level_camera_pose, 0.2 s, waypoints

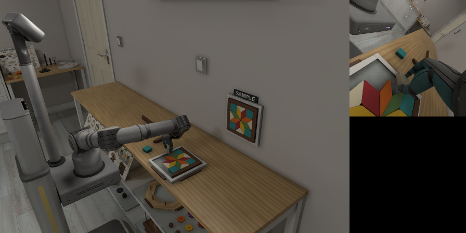R -70 711 1083, -2 100 3, -57 -4 82, 12, tips 13 21 105, 13 55 105, 5 37 55. Base. Camera 764, -2 44 90, 100 5 0
R483678521498600503443496582012t500500500i500500500m500500500 B500500500

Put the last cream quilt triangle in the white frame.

R483679521497600502443496582000t501508498i501494499
